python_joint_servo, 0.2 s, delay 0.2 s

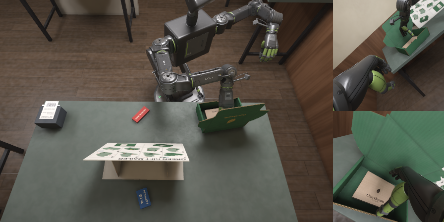R joints 104 25 -90 98 66 -99 94, 531 -94 886, 0 -1 -100, 90 -43 0, 96, tips 15 -19 120, 21 109 123, 4 106 124, -13 101 121, -28 101 104. L joints 87 95 -61 125 113 -54 -7, 385 285 953, 25 -22 -94, -72 61 -34, 31, tips 15 -24 124, 21 -70 125, 4 -70 125, -13 -70 121, -27 -72 109. Torso joints 226. Base. Camera 769 -614 1763, -39 24 -89, 51 86 1
right.servo_j([1.811, 0.440, -1.564, 1.707, 1.157, -1.729, 1.644])
right.gripper.move(0.096)
right.move_thumb(0.015, -0.019, 0.120)
right.move_index(0.021, 0.109, 0.123)
right.move_middle(0.004, 0.106, 0.124)
right.move_ring(-0.013, 0.101, 0.121)
right.move_little(-0.028, 0.101, 0.104)
left.servo_j([1.519, 1.652, -1.068, 2.188, 1.967, -0.948, -0.130])
left.gripper.move(0.031)
left.move_thumb(0.015, -0.024, 0.124)
left.move_index(0.021, -0.070, 0.125)
left.move_middle(0.004, -0.070, 0.125)
left.move_ring(-0.013, -0.070, 0.121)
left.move_little(-0.027, -0.072, 0.109)
torso.move(0.226)
base.move(0.000, 0.000, 0.000)

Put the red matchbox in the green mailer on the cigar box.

right.gripper.move(0.094)
right.move_thumb(0.015, -0.010, 0.124)
right.move_index(0.021, 0.104, 0.124)
right.move_middle(0.004, 0.100, 0.125)
right.move_ring(-0.013, 0.097, 0.121)
right.move_little(-0.028, 0.099, 0.105)
left.servo_j([1.519, 1.651, -1.068, 2.188, 1.967, -0.950, -0.130])
